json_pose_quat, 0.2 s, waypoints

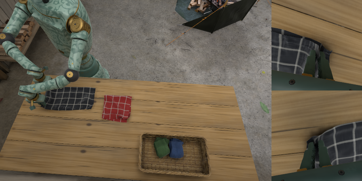R 429 84 832, 1 -1 -100, -54 84 -1, 10. L 560 165 833, 1 0 -100, 53 -85 1, 8. Base. Camera 597 979 1900, -41 -24 -88, -52 85 1
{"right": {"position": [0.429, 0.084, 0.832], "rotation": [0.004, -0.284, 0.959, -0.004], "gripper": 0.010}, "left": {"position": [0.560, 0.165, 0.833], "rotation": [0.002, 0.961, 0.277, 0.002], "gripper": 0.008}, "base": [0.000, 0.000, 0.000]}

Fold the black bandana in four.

{"right": {"position": [0.428, 0.084, 0.832], "gripper": 0.005}, "left": {"position": [0.561, 0.165, 0.833], "gripper": 0.005}}
